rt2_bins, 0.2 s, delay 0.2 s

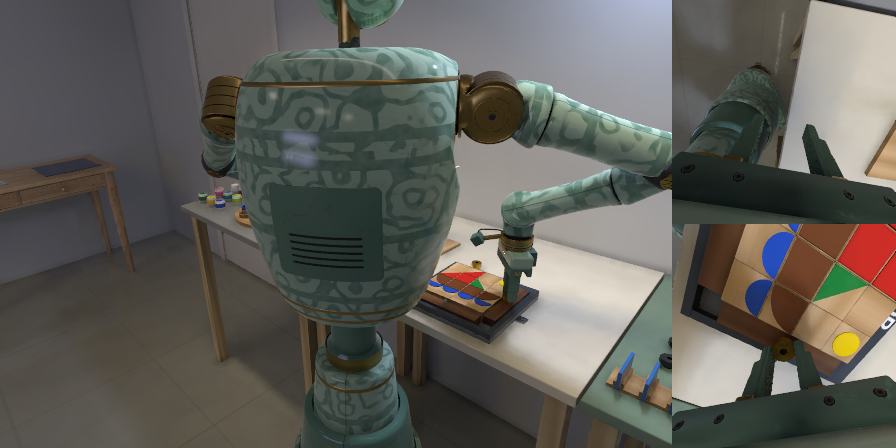R 202 -333 60, 0 0 -100, 99 17 0, 25. L 273 125 86, 1 1 -100, 81 -58 1, 49. Base. Camera -774 -186 628, 89 25 -38, 25 -97 -4

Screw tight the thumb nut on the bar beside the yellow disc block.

0 128 128 128 128 128 150 219 128 128 128 128 128 128 140 128 128 128
